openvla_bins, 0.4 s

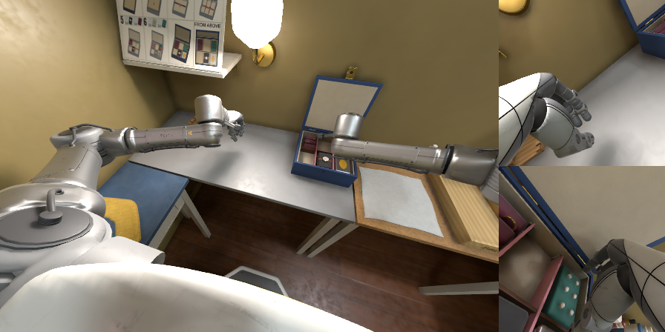R 424 -91 733, 40 60 69, 37 -80 48, 67, tips 9 -8 134, 16 105 135, 7 47 80, -11 44 71. L -52 -128 705, 4 55 83, -39 78 -49, 17, tips 16 -34 134, 26 -67 136, 7 -67 135, -11 -43 71. Base. Camera 603, 0 -63 -78

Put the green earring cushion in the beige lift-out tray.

128 127 126 128 128 128 158 129 131 128 128 116 131 128 128 128 128 128 129 128 128 128 128 128 128 43 128 128 128 128 128 128 128 128 128 128 128 128 128 128 128
